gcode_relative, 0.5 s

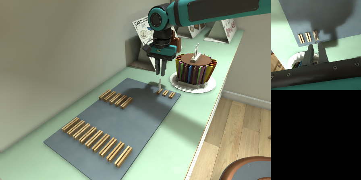R 628 -196 114, 0 0 -100, 97 -24 0, 14. Camera 502 420 462, 31 -76 -57, -94 -34 -5

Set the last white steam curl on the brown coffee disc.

G91 G1 X0.3 Y0.0 Z-37.9
